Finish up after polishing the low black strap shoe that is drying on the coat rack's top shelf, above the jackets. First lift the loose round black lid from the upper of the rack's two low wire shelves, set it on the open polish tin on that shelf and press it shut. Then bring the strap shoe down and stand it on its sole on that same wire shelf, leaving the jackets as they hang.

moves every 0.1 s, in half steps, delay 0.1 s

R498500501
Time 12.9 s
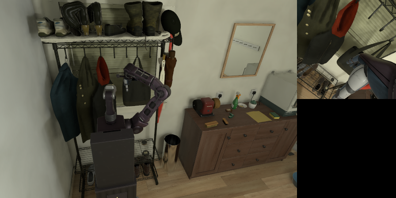C530 R464647545500600500477500597081t513490603i518589604m503590605r489590602l476588586e525627492

R498502501
R496506501e500508500
R496514499e500514500
R496520499e500522500
R498526501e502528499
R498534501e500536500
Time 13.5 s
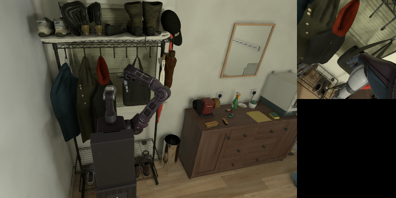C530 R464649545500600500477500597081t513490603i518589604m503590605r489590602l476588586e525630492

R498542501e500542500
R496548501e502546499
R496552501e504548501
R498554501e504548501
R498548501e502546501
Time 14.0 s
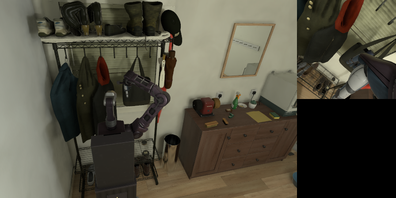C530 R464660545500600500477500597081t513490603i518589604m503590605r489590602l476588586e525640492

R498546499e502546499
R496544499e500546500
R496546501e500546500
R496544501e501546502
R498546501e502546501
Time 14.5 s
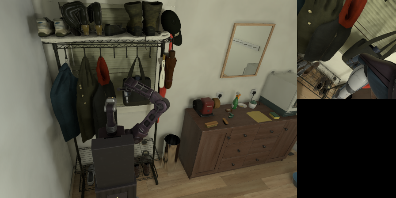C530 R464672545500600500477500597081t513490603i518589604m503590605r489590602l476588586e526651492

R498544501e502546499
R498544501e502546499
R498544499e500546500
R498546499e502546499
R496546501e500546500
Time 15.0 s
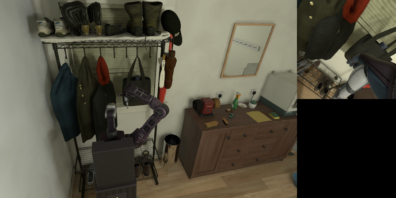C530 R464684545500600500477500597081t513490603i518589604m503590605r489590602l476588586e526663492

R496544501e500546500
R498546501e501546502
R498546501e502546501
R498544501e500544500
R496542501e500544500
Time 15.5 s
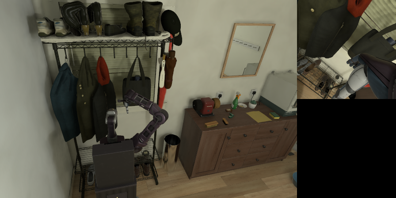C530 R464695545500600500477500597081t513490603i518589604m503590605r489590602l476588586e526674492

R496542499e500544500
R498542499e500546500
R498546501e502546499
R498546501e502546499
R498544501e500544500
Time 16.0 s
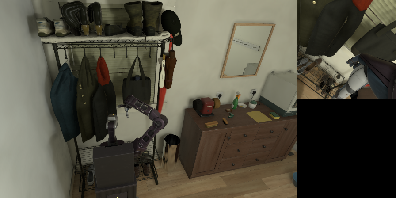C530 R464706545500600500477500597081t513490603i518589604m503590605r489590602l476588586e526685492

R498544501e500544500
R498544501e501544502
R498544501e502544501
R498542501e500544500
R498542499e500546500
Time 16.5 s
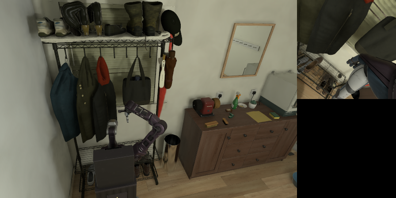C530 R464717545500600500477500597081t513490603i518589604m503590605r489590602l476588586e526696492

R496546499e500546500
R496546501e501546502
R498546501e500546500
R498544501e500546500
R498546501e502546499
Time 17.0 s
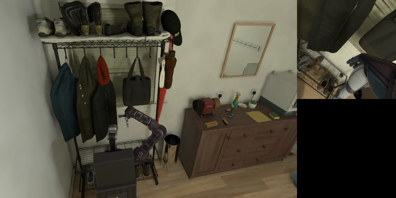C530 R464728545500600500477500597081t513490603i518589604m503590605r489590602l476588586e526707492

R498542501e500544500
R498544501e500544500
R498544499e500546500
R498542501e500546500
R498536501e498544501
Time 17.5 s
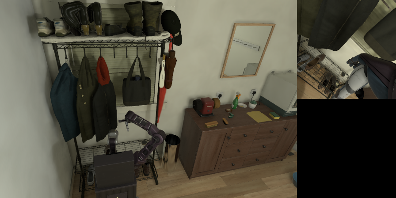C530 R464740545500600500477500597081t513490603i518589604m503590605r489590602l476588586e526719492

R498530501e496538501
R498522499e498528501
R498516501e500516500
Re500508500
R498504501
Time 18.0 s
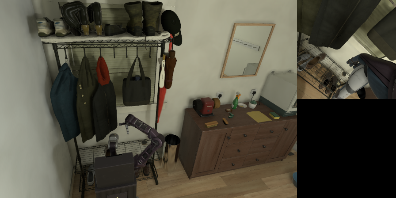C530 R464746545500600500477500597081t513490603i518589604m503590605r489590602l476588586e525727492

hold
hold
R498502501
R498512501e502510501
R498526501e501526502
R498542501e501542502
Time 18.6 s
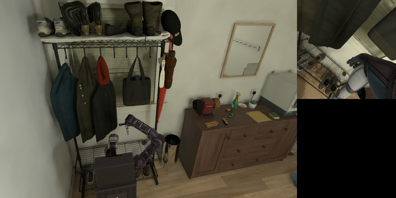C530 R464747545500600500477500597081t513490603i518589604m503590605r489590602l476588586e525728492

R498554501e502550501
R498560499e504550501
R498552499e504546499
R498544501e502544499
R498544501e500544500
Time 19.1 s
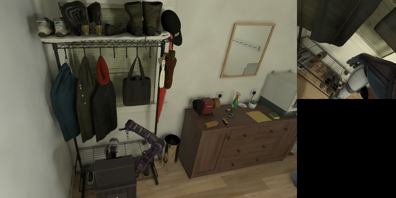C530 R464760545500600500477500597081t513490603i518589604m503590605r489590602l476588586e526739492

R498544501e500544500
R498544501e500544500
R498542501e500544500
R498534501e496542501
R498520501e496532501
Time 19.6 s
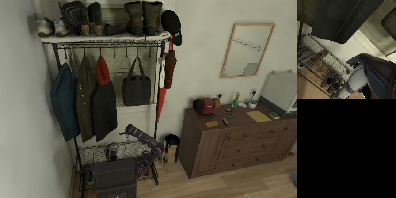C530 R464771545500600500477500597081t513490603i518589604m503590605r489590602l476588586e526750492

hold
hold
hold
hold
hold
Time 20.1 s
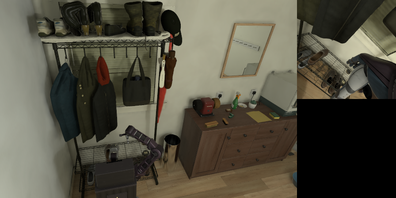C530 R464773545500600500477500597081t513490603i518589604m503590605r489590602l476588586e525754492

hold
R497502503499504504500
R494502508497508511500
R493504512495512520500
R491504519492518529500
R490504524490524538500
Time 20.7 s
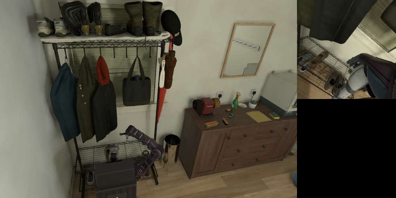C530 R463774546490599498483500599081t513490603i518589604m503590605r489590602l476588586e526754493

R490504530486530546500
R489504536484536554500
R492504544478540562500
R493502548473546568500
R496500553467550574500
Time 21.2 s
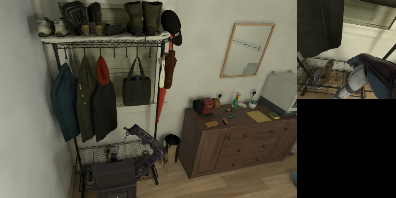C530 R459774555446584493510514599081t513490603i518589604m503590605r489590602l476588586e531758495

R500498560462554579500e533530520
R508500566456558585500e535534521
R518502572449560591500e535536519
R528506575444562595500e534538517
R537512579439562599500e535540519
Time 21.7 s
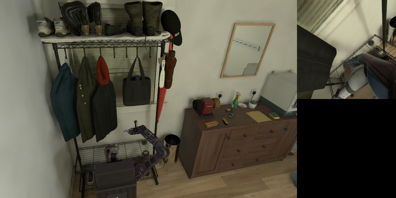C530 R460772572404526511525563573081t513490603i518589604m503590605r489590602l476588586e538765500

R546520583431564603500e533542520
R555532584426562606500e533546520
R565544581425560609500e530548518
R572556577421558612500e530548517
R574570570420556614500e528550517
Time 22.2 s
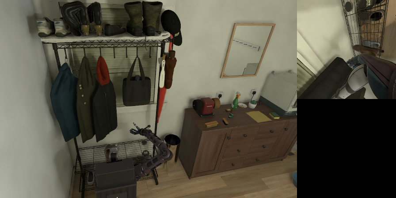C530 R475778594431467564472594518081t513490603i518589604m503590605r489590602l476588586e546776505

R574584564420554614500e526552518
R574596556423552616500
R569604547427550616500
R564610536430548613500e518552513
R557614525435546610500e516548512
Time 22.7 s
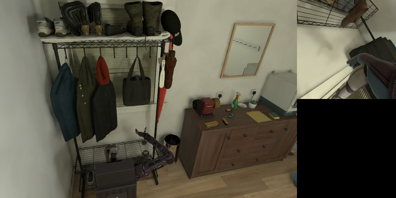C530 R496801610498489599405530502081t513490603i518589604m503590605r489590602l476588586e553789510

R550614515441546608500e513546511
R546614508446546603500e513548509
R539610499453544597500e510546507
R531602493461542588500e507540509
R526596489465540583500e506540507
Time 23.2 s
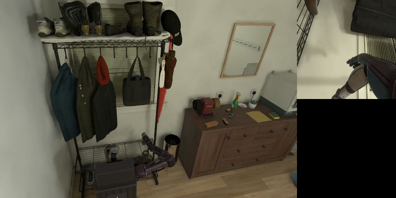C530 R509832612520546586422455542081t513490603i518589604m503590605r489590602l476588586e556802512

R523590487469538575500e505538505
R518580484475536567500e502534508
R514570484479534558500
R512560484483530549500
R510550485486524539500
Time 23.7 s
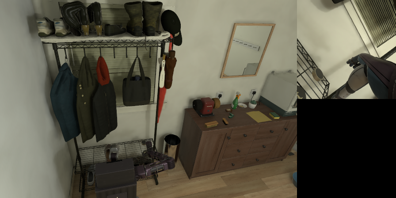C530 R513853608508573568475436572081t513490603i518589604m503590605r489590602l476588586e557811514

R506540486490520532500
R505528488492516523500
R502518493496510514500
R501508498498504507500
hold
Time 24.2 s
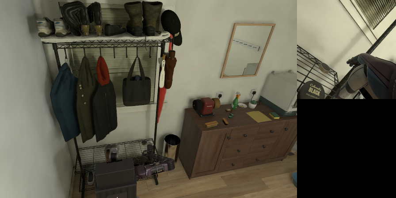C530 R515862605500578562499438578081t513490603i518589604m503590605r489590602l476588586e558815514

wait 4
R498498499
hold
hold
hold
R497504503493500498500
R493512504487498498500
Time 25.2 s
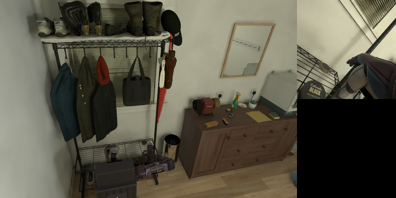C530 R515862605500579561500439579081t513490603i518589604m503590605r489590602l476588586e558815514

R489518505479494498500
R487522506472492497500
R488526508468490499500
R486530508466490497500
R486530508464490498500
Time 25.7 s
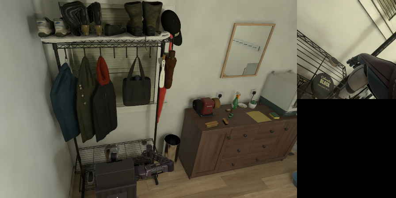C530 R513868606498590543494457590081t513490603i518589604m503590605r489590602l476588586e557821515

R484532509462490498500
R483534515464490498500
R485538521463492496500
R488536524468494497500
R490532524474496497500
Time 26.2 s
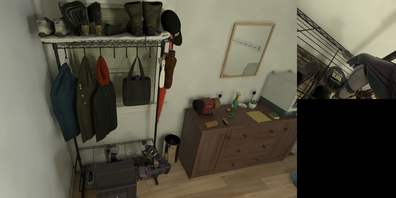C530 R509877609498599513487487598081t513490603i518589604m503590605r489590602l476588586e552838523

R493526521482498497500
R494518516486500496500
R498508509
R499502502
hold
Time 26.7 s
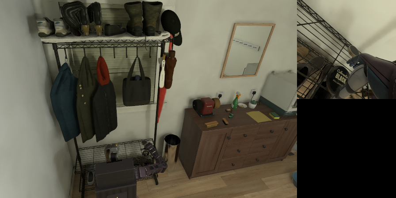C530 R508882613500600500485500599081t513490603i518589604m503590605r489590602l476588586e545845531

hold
R499502498
R499506498
R500510500
R500512500
R500512500
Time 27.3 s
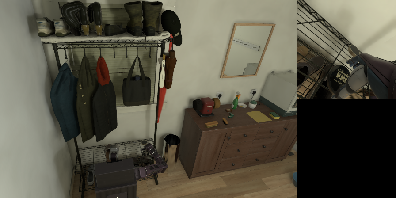C530 R508883612500600500485500599081t513490603i518589604m503590605r489590602l476588586e545845531

R500510500
R500510500
R499512498
R499512498
R499512498
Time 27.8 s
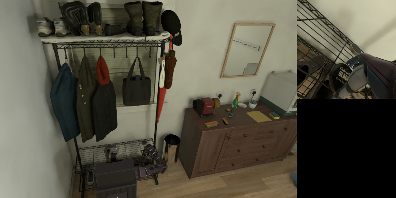C530 R508887612500600500486500599081t513490603i518589604m503590605r489590602l476588586e545846531

R498510501
R498510501
R498514499
R499498498
hold
